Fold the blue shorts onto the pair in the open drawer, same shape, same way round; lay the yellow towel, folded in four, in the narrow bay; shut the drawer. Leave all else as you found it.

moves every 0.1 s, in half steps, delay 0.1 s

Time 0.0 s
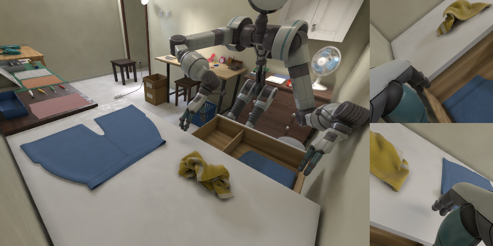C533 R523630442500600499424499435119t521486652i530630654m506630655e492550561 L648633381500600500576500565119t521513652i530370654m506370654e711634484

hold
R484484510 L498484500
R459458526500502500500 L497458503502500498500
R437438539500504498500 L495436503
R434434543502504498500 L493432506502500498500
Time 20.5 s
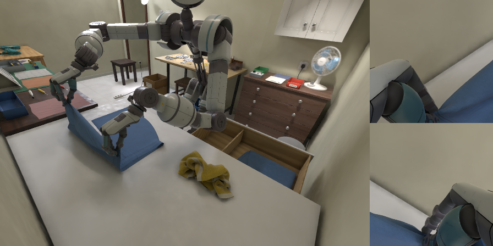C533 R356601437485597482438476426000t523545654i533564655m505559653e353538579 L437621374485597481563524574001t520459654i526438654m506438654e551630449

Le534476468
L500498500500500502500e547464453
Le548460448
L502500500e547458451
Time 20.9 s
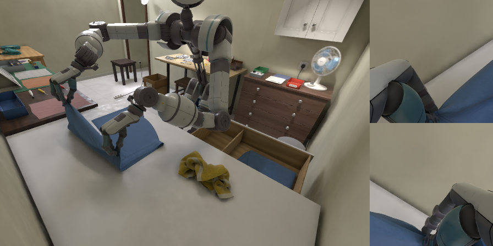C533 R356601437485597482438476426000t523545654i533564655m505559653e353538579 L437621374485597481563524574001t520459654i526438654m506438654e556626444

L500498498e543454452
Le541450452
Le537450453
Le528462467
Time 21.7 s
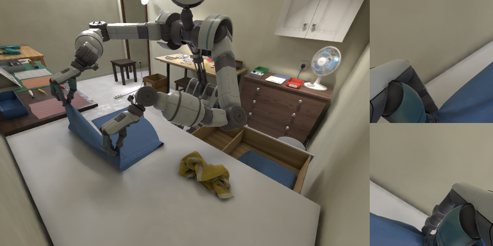C533 R356601437485597482438476426000t523545654i533564655m505559653e353538579 L437622374484597482563524574001t520459654i526438654m506438654e568612430

hold
hold
B493500500
B480500500
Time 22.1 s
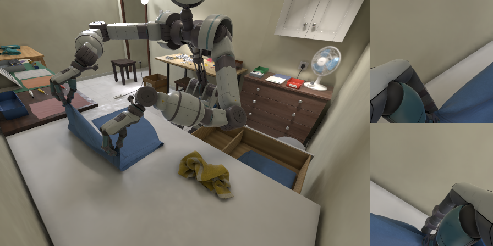C533 R356601437485597482438476426000t523545654i533564655m505559653e353538579 L437622374484597482563524574001t520459654i526438654m506438654e568612430

B464500500
B452500500
B444500500
B442500500
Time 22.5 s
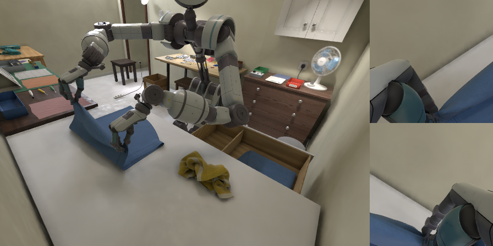C533 R364602446485597482437477426000t523545654i533564655m505559653e361538588 L445622383485597482563524574001t520459654i526438654m506438654e576612439

B447500501
B457500501
B472500500
B488500500
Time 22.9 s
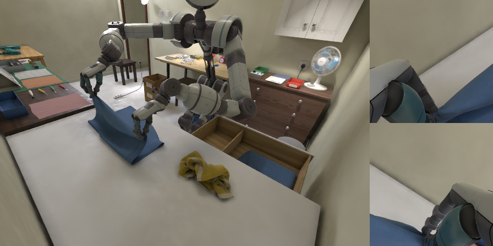C533 R379601464484597481438476426000t523545654i533564655m505559653e375538605 L460621401484597481562525574001t520459654i526438654m506438654e591612456

hold
R494508493
hold
hold
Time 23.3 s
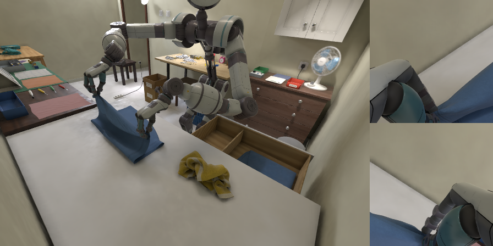C533 R381602465485597482438476426000t523545654i533564655m505559653e377538607 L462622402484597482563524574001t520459654i526438654m506438654e593612459

hold
hold
hold
L500502498
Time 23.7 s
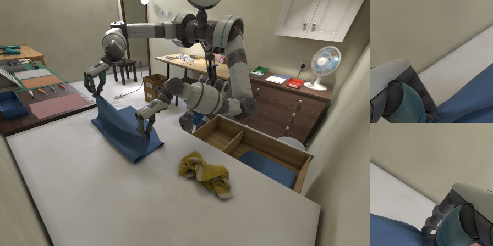C533 R381601466485597481438476426000t523545654i533564655m505559653e377538607 L462621403484597482563524574001t520459654i526438654m506438654e593612459

hold
hold
hold
L500500500
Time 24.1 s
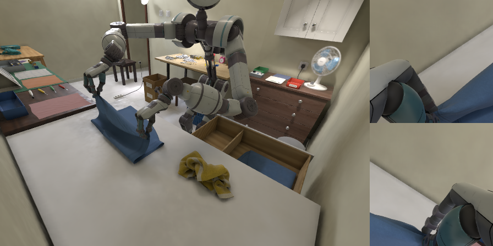C533 R381601466485597482438476426000t523545654i533564655m505559653e377538607 L462621402484597482563524574001t520459654i526438654m506438654e593612459

hold
hold
R508508510 L503502503498500500500
R520518526502500498500 L506506509497500503500
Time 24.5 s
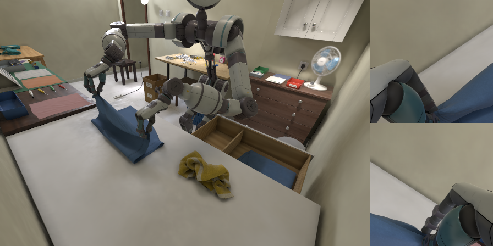C533 R381601466485597482438476426000t523545654i533564655m505559653e377538607 L462622402484597482563524574001t520459654i526438654m506438654e593612459

R529526537503500497500 L509510512497500503500
R531524536503500497500 L511510514497500503500
R530524534503500497500 L511508512497500503500
R531526536505500497500 L511512512497500503500
